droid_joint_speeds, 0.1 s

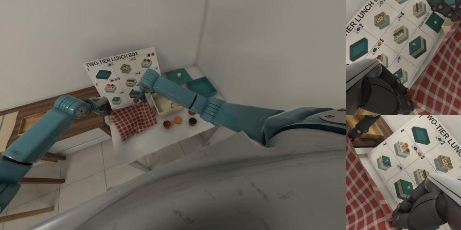R joints 43 7 -45 80 18 -71 24, 548 -31 909, -3 -1 -100, 94 35 -3, 0, tips 15 41 125, 21 49 125, 5 48 125. L joints 48 34 -59 89 37 -58 29, 544 162 897, -2 1 -100, -94 34 2, 0, tips 14 -40 125, 22 -49 125, 2 -48 126. Torso joints 389. Base. Head -23 59. Camera 105 -26 1429, 47 -20 -86, -39 -92 0

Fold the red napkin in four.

[0.09, -0.14, 0.00, -0.65, 0.02, 0.53, -0.17, 1.00, 0.000, 0.000, 0.000, 0.000, 0.000, 0.000, 0.000, 0.000, 0.000, 0.04, -0.28, -0.03, -0.70, 0.06, 0.42, -0.30, 1.00, 0.000, 0.000, 0.000, 0.000, 0.000, 0.000, 0.000, 0.000, 0.000, 0.000, 0.000, 0.000, 0.00, 0.00, 0.00]
